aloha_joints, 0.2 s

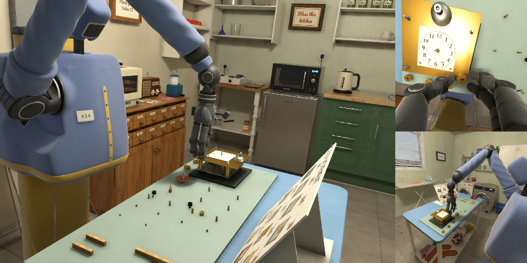R joints 142 3 -123 116 -42 36 -81, 565 131 107, -1 -1 -100, 26 -97 1, 27, tips 0 -25 177, 15 24 178, -15 24 178. Torso joints 455. Base. Camera 1141 -782 472, -53 81 -26, 82 57 8
[2.481, 0.044, -2.139, 2.031, -0.725, 0.622, -1.422, 0.18, 0.000, -0.025, 0.177, 0.015, 0.024, 0.178, -0.015, 0.024, 0.178, 0.455, 0.000, 0.000, 0.000]

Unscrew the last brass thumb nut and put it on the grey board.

[2.445, 0.066, -2.098, 2.030, -0.786, 0.603, -1.003, 0.18, 0.000, -0.025, 0.177, 0.015, 0.024, 0.178, -0.015, 0.024, 0.178, 0.455, 0.000, 0.000, 0.000]
